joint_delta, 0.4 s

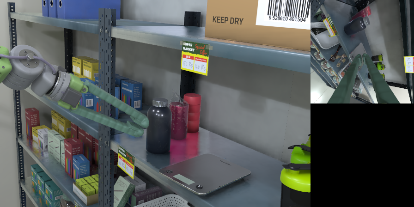R joints -41 -33 133 -39 27 -37, 470 229 1546, 81 32 -50, 51 5 86, 3. Torso joints 172. Camera 445 -664 1844, 7 96 -26, 100 -6 4

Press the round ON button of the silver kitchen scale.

R594589451729473605497
